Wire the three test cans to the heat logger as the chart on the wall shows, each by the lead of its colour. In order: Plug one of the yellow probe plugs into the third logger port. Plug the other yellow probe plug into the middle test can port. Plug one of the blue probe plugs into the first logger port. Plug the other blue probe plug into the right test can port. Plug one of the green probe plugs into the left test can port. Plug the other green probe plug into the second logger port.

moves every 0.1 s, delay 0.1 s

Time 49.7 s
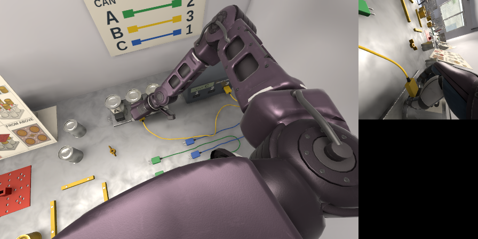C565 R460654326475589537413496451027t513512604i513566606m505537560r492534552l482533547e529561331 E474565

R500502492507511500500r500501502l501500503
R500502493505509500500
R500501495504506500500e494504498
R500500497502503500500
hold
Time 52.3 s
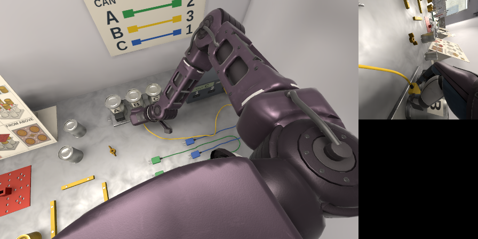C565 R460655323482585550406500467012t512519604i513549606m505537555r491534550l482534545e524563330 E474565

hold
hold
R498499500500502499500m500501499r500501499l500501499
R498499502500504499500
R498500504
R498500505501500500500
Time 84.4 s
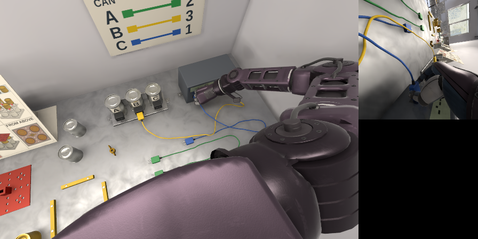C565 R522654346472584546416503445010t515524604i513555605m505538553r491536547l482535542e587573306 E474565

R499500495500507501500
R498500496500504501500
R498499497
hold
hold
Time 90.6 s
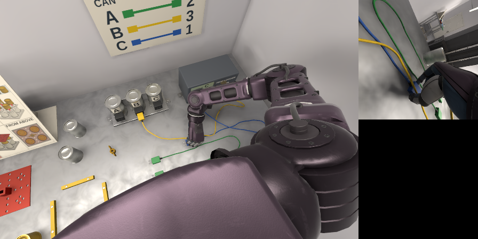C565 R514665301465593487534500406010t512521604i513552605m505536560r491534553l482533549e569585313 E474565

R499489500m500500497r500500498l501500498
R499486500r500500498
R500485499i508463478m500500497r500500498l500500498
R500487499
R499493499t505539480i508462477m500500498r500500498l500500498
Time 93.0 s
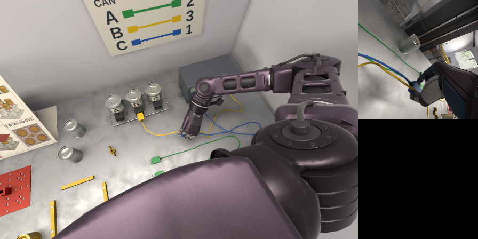C565 R507646304464593503488499401010t511523604i513554605m506538553r492535548l482535543e580576311 E474565

R481496508499519500500
R481497508500519500500
R481498509500518500500
R480499509500518501500
R481500509500519501500
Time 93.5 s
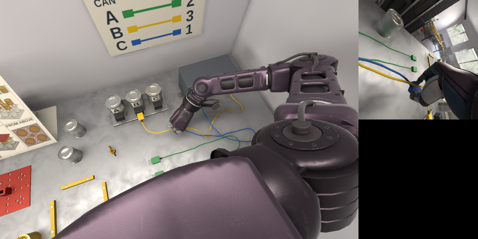C565 R498645310467593514455498411010t511523604i513554605m506538553r492535548l482535543e578576312 E474565

R482501508500519500500
R482503508500518500500
R481504509500518500500
R483506510500519500500
R485508512500519500500
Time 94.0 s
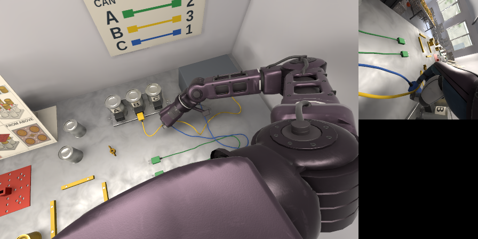C565 R489647315474594524428498431010t511523604i513554605m506538553r492535548l482535543e575579313 E474565

R488509513499519500500
R490509514499519501500
R491510514500518501500
R492510514500517500500
R494508511500514500500
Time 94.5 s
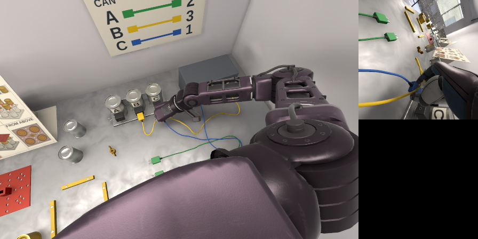C565 R483652323482594530409496458010t511523604i513554605m506538553r492535548l482535543e572585312 E474565

R496506508500511500500
R497503504501506500500
R499501501
hold
hold
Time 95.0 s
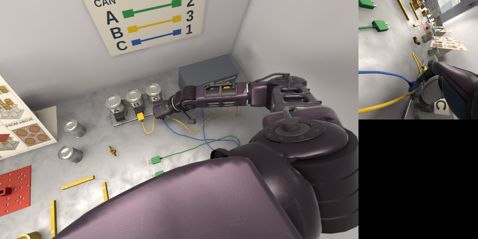C565 R482654326486594532405496470010t510523604i513554605m506538553r492535548l482535543e570589309 E474565

hold
R497500500
R496501501499500499500
R496501502
R497500503
R497499505500499500500e497494506
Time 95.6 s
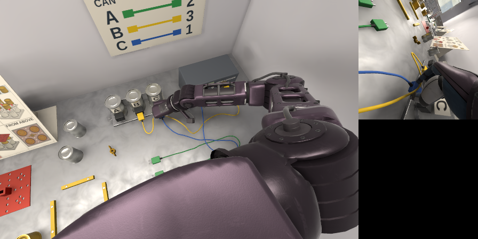C565 R481654327487594531405497470010t510523604i513554605m506538553r492535548l482535543e569590310 E474565

R497499507
R497500508500498500500
R496500510501498500500
hold
R497500509
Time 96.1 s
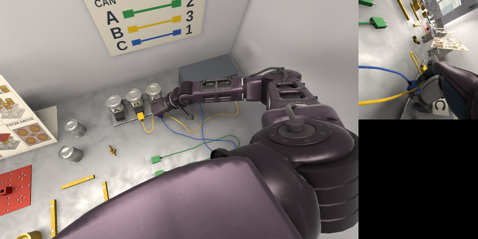C565 R480654330486594531406497467010t515523604i514554605m506538553r492535548l482535543e567588314 E474565

hold
hold
R498500507501500500500
R499500505
R499500503
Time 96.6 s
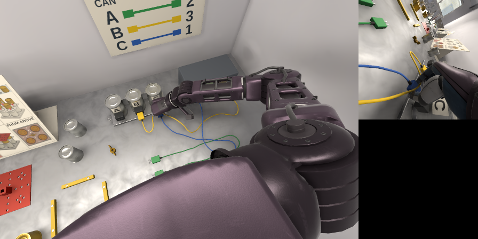C565 R480654330486594531406497467010t515523604i514554605m506538553r492535548l482535543e567588314 E474565

R499501500
R500500497
R501500496
R501500495
R500500494
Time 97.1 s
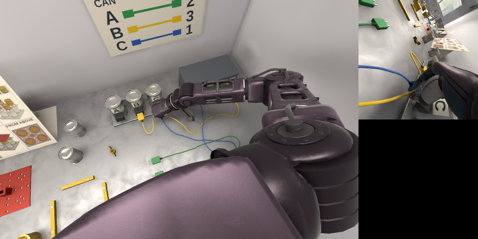C565 R481654327486594531406497467010t512523604i513554605m506538553r492535548l482535543e568588311 E474565

hold
hold
hold
hold
R500500500500502501500
R501500501500504501500
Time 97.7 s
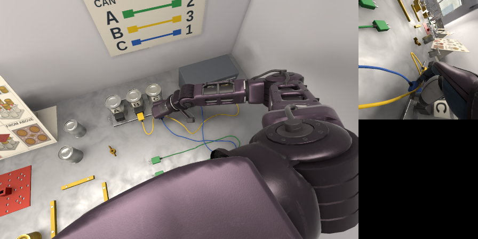C565 R481654326486594531406497467010t511523604i513554605m506538553r492535548l482535543e569588311 E474565

R501499501
hold
hold
hold
R499501500500501500500
R499501500500502501500
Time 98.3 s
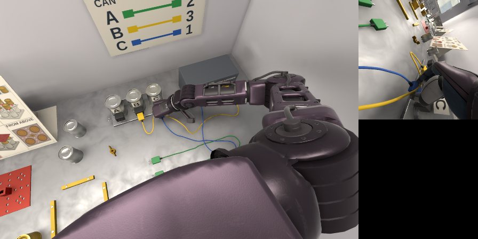C565 R482654327486594532405496471010t511523604i513554605m506538553r492535548l482535543e569589310 E474565

R498500503
R497499506500499500500
R496500507
R496500508500498500500
R497500506501498500500
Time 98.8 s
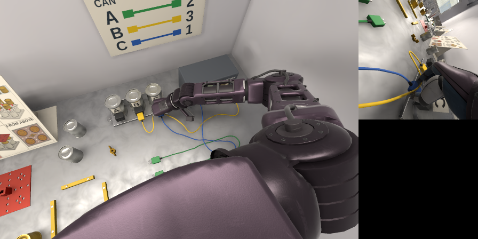C565 R481655329486594531405495471010t513523604i513554605m506538553r492535548l482535543e568589311 E474565

hold
R498500503
hold
hold
R497499505500496500500
R497499507500492500500
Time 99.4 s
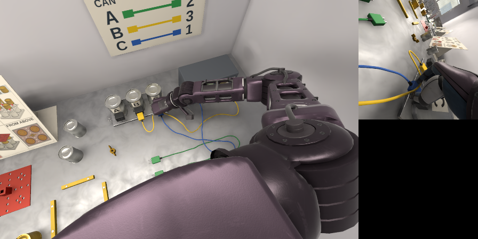C565 R480655330485594531405496469010t513523604i513554605m506538553r492535548l482535543e567588313 E474565

R496499508500493500500
R496499508
R496499508501498501500
R496500508501497501500
R496500508501497501500
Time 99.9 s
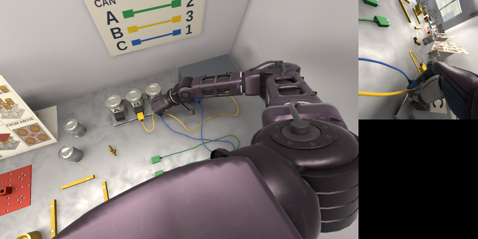C565 R480654332482594530409496460009t517524604i513554606m506538553r492535548l482535543e565585316 E474565

R496500508501497500500
hold
R496500508500498501500
R496500507500499501500
hold
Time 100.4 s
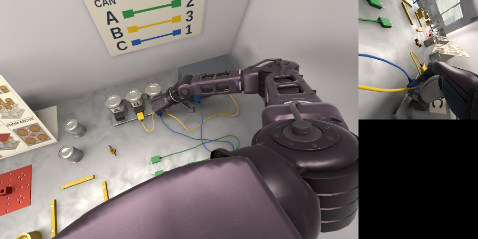C565 R480654333481594528411495455008t519525604i513555606m506538553r492535548l482535543e564584317 E474565

hold
R497500506501491500500
R498500505501484501500
R497500506501491501500t499536480i508458475r500501499
R495500506500502501500
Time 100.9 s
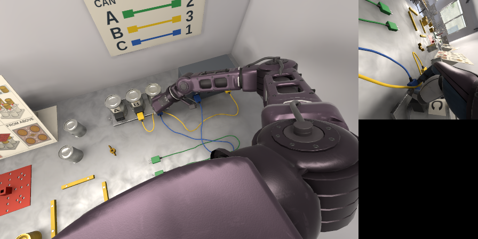C565 R480654332478594526417496444007t520527603i512557606m506538553r492535548l482535543e563583318 E474565

R495499506500503501500
R495500506501499501500t498534481
R495500507
hold
R496500506
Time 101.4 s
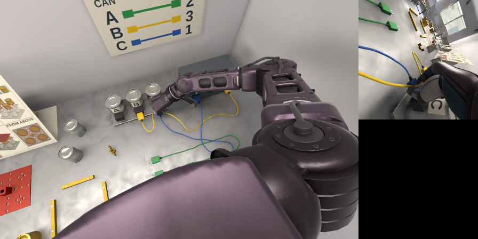C565 R480654333478594526417496444007t522528603i513557606m506538553r492536547l482535543e562584318 E474565

hold
R496500506500500501500
R496500505500497501500
R496500505501495501500
R496499505501500501500
R495499506500506501500e499497503
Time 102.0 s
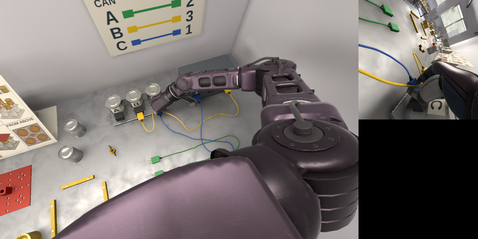C565 R480654333476594525420496441006t523528603i513557606m506538553r492536547l482535543e562584318 E474565

R495500507500504500500
R495500507501499500500
R495500507501498501500
hold
hold
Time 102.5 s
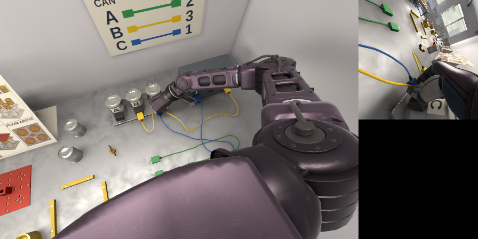C565 R480654333477594525419496442006t523528603i513557606m506538553r492536547l482535543e562583319 E474565

R497500503t497532483i508458475
R499500500t495523490i505467485m500500502r500499501l500500501
R499501500t494502499i501489496m500499506r500499503l501499504
Rt492487502i500507500m500500507r500497506l501498505
R499500501t491485501i500510499m500500506r500498507l500499505
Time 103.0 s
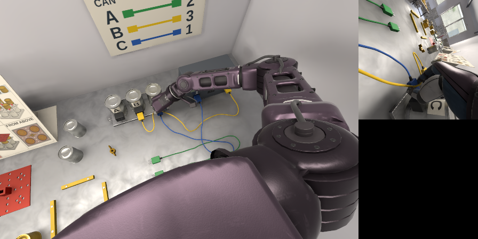C565 R480654332477594526419496442007t523527603i513557606m506537555r492535548l482534544e563583318 E474565

R499500501500501500500t490485501i500510500m500500504
R498500501500503500500t495493500i500505500
R497500501501505500500t499499500i500501500l500500501
R498500498502508499500i500499500
R499500494502511499500
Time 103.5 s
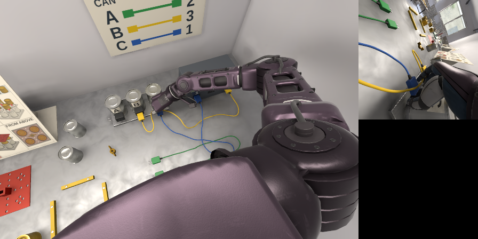C565 R480654333478594527416496446028t512511604i513567605m506537562r492533555l482533549e563583318 E474565

R500501491502513499500
R500501491502512499500
R500500493502510499500
R500500495501508499500
hold
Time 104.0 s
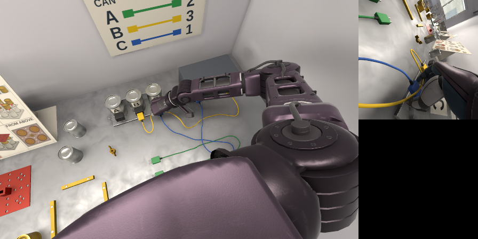C565 R480654330486593534407499463026t513512604i513566605m506537562r492533555l482533550e566585315 E474565

hold
hold
Rt500505500i500495500
hold
Ri500495500
Rt500504500i500495500
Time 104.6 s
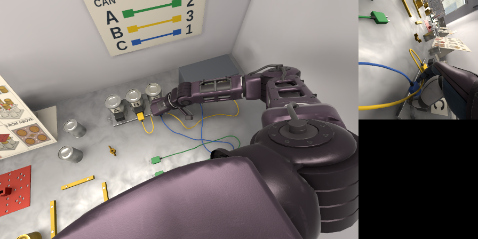C565 R480654330487593535406500467021t513516604i513562605m506537562r492533555l482533550e566586314 E474565

Rt500504500i500495500
Rt500504500i500495500
Rt500504500i500494500
Rt500504500i500494500
Rt501507499i501492498
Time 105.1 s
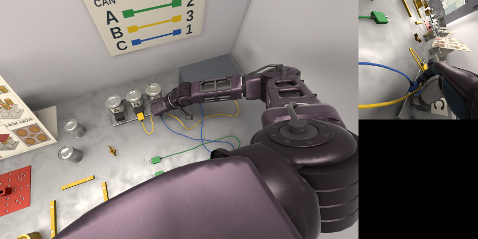C565 R480654330487593535406500467014t513520605i513556606m506537562r492533555l482533550e566586314 E474565

Rt502524492i504476490m500500498r500501498l501500499
Rt504537483i507464480m500500497r500500497l501500498
Rt505540479i508462476
Ri507462476m500500497r500500498l500500498
Rr500500498l500500498
Rt505539479m500500497r500500498
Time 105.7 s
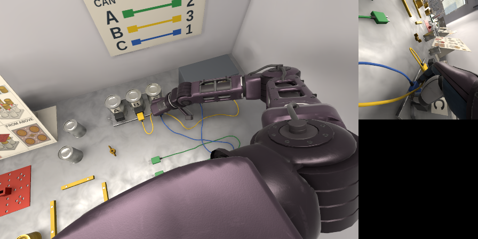C565 R480654330487593535406500467010t513523604i513553606m506537558r492534552l482533547e566586314 E474565

Ri509461476r500500498l501501498
hold
Rt505540479m500500498r500500498l500500498
hold
hold
Rm500501498r500501499l500501499
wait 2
R499500501500489500500
R498500504500479500500i509460476r499501499l500501499
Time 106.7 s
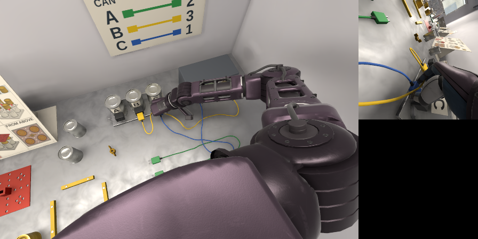C565 R480655330487593534406500465010t513523604i513554606m506538553r492534548l482534543e566586314 E474565

R497499507501482500500
R496499507501491500500
R496500506500496501500
R496500506500497501500
R495500506501497501500
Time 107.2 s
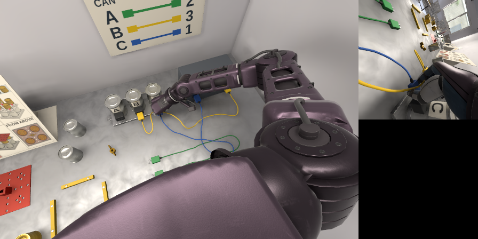C565 R480654332480593531416500445008t519525604i512555606m506538553r491535547l482535542e562580321 E474565

R495500506501497500500t499537479i509458474r500501500
R495500506500498500500e497498502
R495500506500498501500e497499502
hold
hold
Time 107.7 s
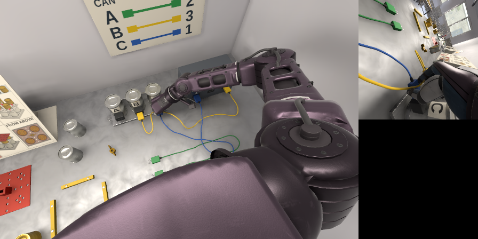C565 R480654332478593529419500441008t522527603i513556606m506538553r491536547l482535542e561579321 E474565

hold
R496500504501496501500
R496499504501493501500
R495499505500499501500
R494499506500505501500
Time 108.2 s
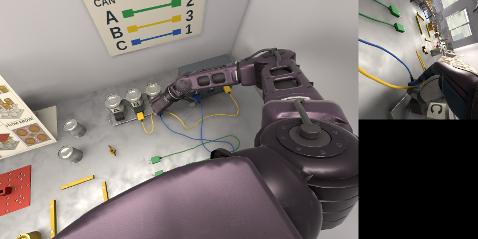C565 R480654332476593528423500436007t522527603i512556606m506538553r491536547l482535542e561579321 E474565

hold
R495500506501499500500
hold
hold
hold
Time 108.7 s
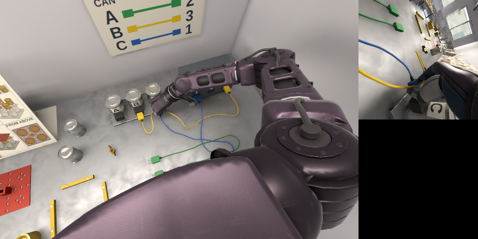C565 R480654333478593529422500438007t523528603i513556606m506538553r491536547l482535542e560579321 E474565

R495499505501498501500
R495499504
R495499505500502501500
R494499506500506501500
R494499507
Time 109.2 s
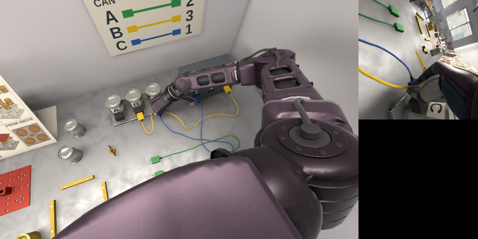C565 R480654332477593528422500438007t523528603i513556606m506538553r491536547l482535542e560579321 E474565

R494499507501500501500
R494499507501498501500
hold
hold
R497500503t497534482i509457475
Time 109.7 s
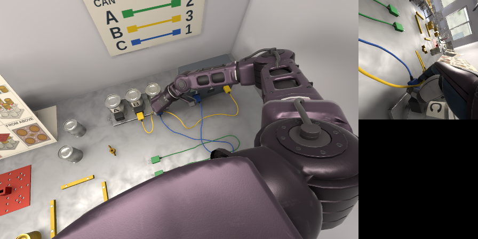C565 R479654333477593528422500437006t524528603i513556606m506538553r491536547l482535542e560579321 E474565

R499500500t495524489i506467484m500499502r500500501l500500501
R499500500t493503499i502489496m500499503r500499503l501498504
Rt492487502i501507499m499499507r500498507l501498505
R499500501t491485501i500510499m499500505
Rt489485500i500511499m500500505
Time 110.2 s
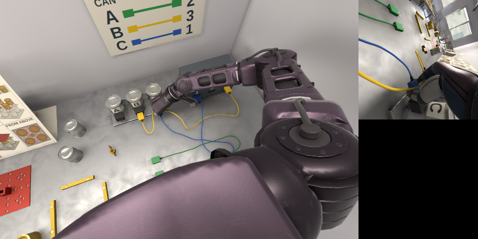C565 R480654332477593529422500438014t519521604i513559605m505536558r492534552l482533547e562579320 E474565

R497500501500503500500t495493500i500506500m500500504r500500502l500500501
R496499502500507500500t498499500i500501500r500500502l500500501e497496503
R497500499500511500500m500500501l500500501
R500500495500513500500l500500501
R501501491500514500500l500500501
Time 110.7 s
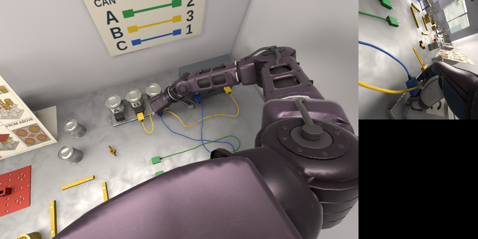C565 R479654333480593532415500447027t512512604i513566605m505536563r492534556l482533549e561578321 E474565

R501500491500515500500
R500500493500513500500
R500500496500509500500
R500500499501505500500
hold
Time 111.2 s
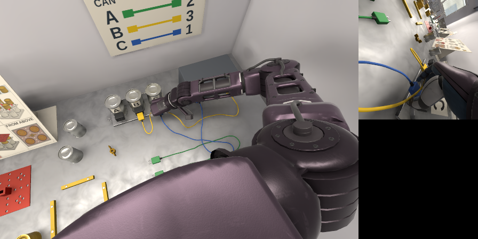C565 R480654330487593535406500466026t512512604i513566605m505536562r492534556l482533549e565583317 E474565

R500500499500500500500
Rt501505500i500495500l500499501
hold
R499499500t500505500
Rt500504500i500496500
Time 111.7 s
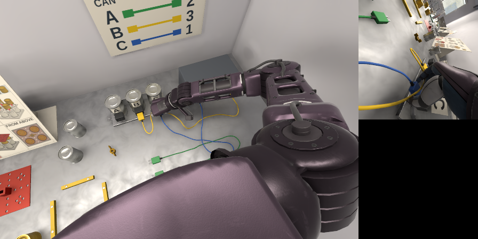C565 R480655330487593535406500467020t513516604i513562605m505536562r492534556l482532550e566584316 E474565

Ri500496500
Rt500504500i500496500
Rt500504500i500496500
Rt500504500i500496500
Rt500499500i500496500
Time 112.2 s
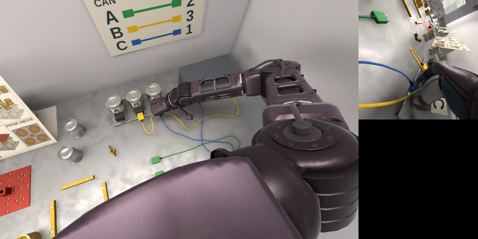C565 R480654330488593535406500467013t513521604i513557605m505536562r492534556l482532550e565584316 E474565

Rt500501500i500499500
Rt501517495i502485495m500500499r500500498l501501499
Rt503531488i505472487m500500497l501500498
Rt505539480i507464479r500500497l501500498
Rm500500497l501500498
Rt505538480m500500497r500500498l501500498
Rt505538480r500500498l500500498
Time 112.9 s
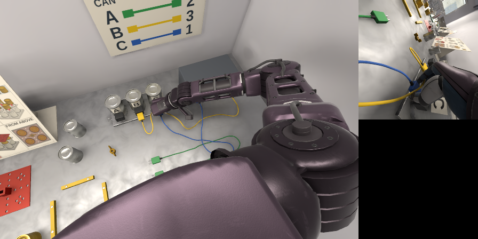C565 R480654330488593535406500467009t513523604i513554605m505537559r492534553l483533548e565584316 E474565

Rt505539480i508464479m500500497r500500498l500500498
hold
Ri508463479m500500497r500500498l500500498
hold
hold
Rt505539479i508462478m500501499r500501498l500501499
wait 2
R498500500500491500500
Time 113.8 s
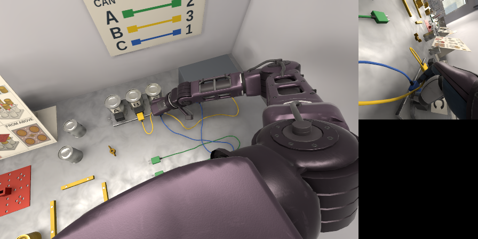C565 R480654330488593535406500467009t513524604i513555605m506537553r492534548l482534544e565584316 E474565

R498500502500482500500
R497500505500482500500
R496500506500490500500e490489509
R496499505501495500500e497500501
R495500505501496501500
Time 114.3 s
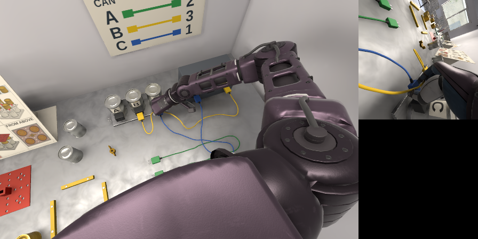C565 R480654332481593531414500448009t519525604i513555605m506538553r492534548l482534543e560576323 E474565

R495500505500497501500
R495500505500497501500
R495500505500497500500
hold
R495501505501499501500
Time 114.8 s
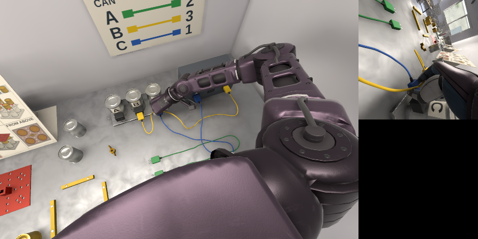C565 R480654332479593530418500443008t521526604i513556605m506538553r492534548l482534543e560577323 E474565

hold
hold
R496500504500495500500
R496499504500492500500
R495500504500497501500
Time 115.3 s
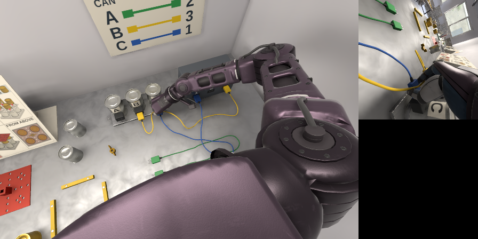C565 R480654332478593530420500440007t521527603i513556605m506538553r492534548l482534543e560577323 E474565

R494500505500504501500
hold
R495500506501499501500
R495500506
hold
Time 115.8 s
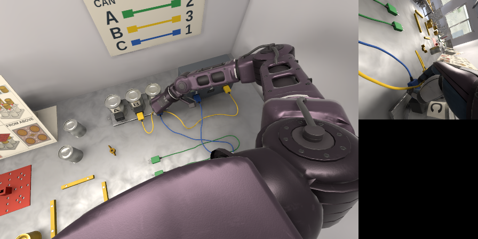C565 R479654333478593529421500439007t522527603i513556606m506538553r492534548l482534543e559577323 E474565

hold
R495499505500498501500
R495499504500497501500
R495499505501502501500
R494499506501506501500
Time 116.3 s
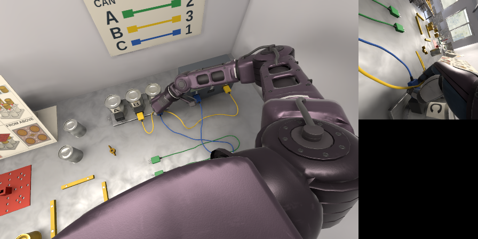C565 R480654332477593528423500436007t523528603i512556606m506538553r492534548l482534543e559578322 E474565

R494499507501504501500
R494499507501499501500
hold
hold
hold
